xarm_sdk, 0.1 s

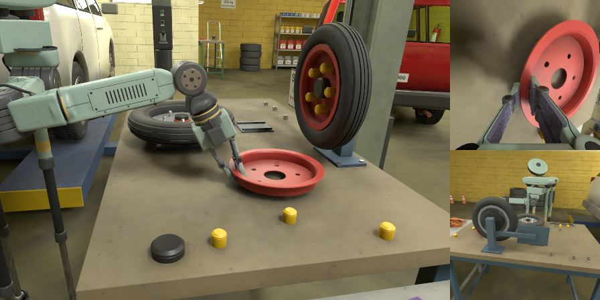R 822 -163 32, 42 15 -90, 85 28 45, 15. Base. Camera 885 -872 357, -12 93 -35, 99 14 3
arm.set_servo_cartesian([822.4, -162.9, 32.0, 153.5, -0.5, 108.2])
arm.set_gripper_position(106)
base.move(0.0, 0.0, 0.0)

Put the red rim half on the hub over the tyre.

arm.set_servo_cartesian([822.4, -163.1, 34.7, 152.6, -0.4, 108.2])
arm.set_gripper_position(2)
base.move(0.0, -0.2, 0.0)
